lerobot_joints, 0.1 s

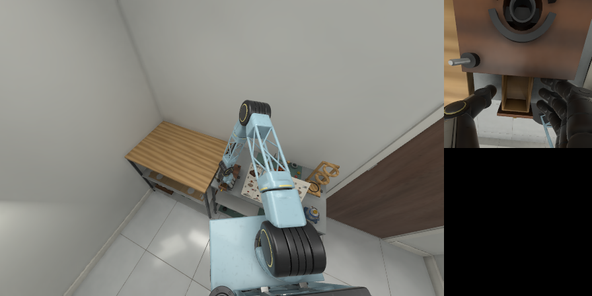R joints 1 75 15 108 69 -15 51, 584 126 42, 5 1 -100, -46 -88 -3, 86, tips 0 -56 176, 30 53 178, 0 53 178, -30 53 178. Torso joints 858. Base. Camera 17 197 1185, 64 -5 -77, -8 -100 0
{"j1.pos": 0.7, "j2.pos": 75.1, "j3.pos": 15.1, "j4.pos": 107.8, "j5.pos": 69.5, "j6.pos": -15.0, "j7.pos": 51.5, "grip.pos": 56, "thumb_x.pos": 0.0, "thumb_y.pos": -55.9, "thumb_z.pos": 175.9, "index_x.pos": 30.3, "index_y.pos": 53.0, "index_z.pos": 178.1, "middle_x.pos": 0.0, "middle_y.pos": 53.2, "middle_z.pos": 178.1, "ring_x.pos": -30.3, "ring_y.pos": 52.8, "ring_z.pos": 178.1, "t1.pos": 858.3, "forward.pos": 0.0, "left.pos": 0.0, "turn_left.pos": 0.0}

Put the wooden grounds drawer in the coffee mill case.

{"j1.pos": 2.0, "j2.pos": 75.7, "j3.pos": 17.6, "j4.pos": 109.6, "j5.pos": 65.8, "j6.pos": -18.1, "j7.pos": 54.6, "grip.pos": 57, "thumb_x.pos": 0.0, "thumb_y.pos": -56.2, "thumb_z.pos": 175.9, "index_x.pos": 30.3, "index_y.pos": 53.4, "index_z.pos": 178.1, "middle_x.pos": 0.0, "middle_y.pos": 53.7, "middle_z.pos": 178.1, "ring_x.pos": -30.3, "ring_y.pos": 53.3, "ring_z.pos": 178.2, "t1.pos": 858.2, "forward.pos": 0.0, "left.pos": 0.0, "turn_left.pos": 0.0}
